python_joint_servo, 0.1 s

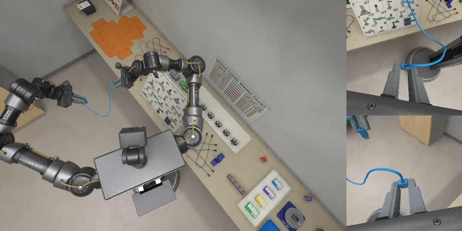R joints 96 30 -71 111 -61 5 103, 519 -7 1353, 19 72 -67, 97 -26 0, 15. L joints 114 45 -92 102 -70 44 57, 486 190 1355, -15 -56 -81, -97 25 0, 15. Torso joints 929. Base. Camera -47 -61 2284, 28 -18 -94, -38 -92 6
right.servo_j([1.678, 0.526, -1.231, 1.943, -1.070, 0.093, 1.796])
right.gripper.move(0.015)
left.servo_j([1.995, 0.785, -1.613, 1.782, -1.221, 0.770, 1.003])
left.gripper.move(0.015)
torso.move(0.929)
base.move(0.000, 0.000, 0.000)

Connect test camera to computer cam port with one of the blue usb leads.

right.servo_j([1.679, 0.524, -1.231, 1.944, -1.070, 0.092, 1.798])
right.gripper.move(0.000)
left.servo_j([1.995, 0.787, -1.613, 1.783, -1.221, 0.771, 1.001])
left.gripper.move(0.000)
base.move(0.057, 0.001, 0.030)
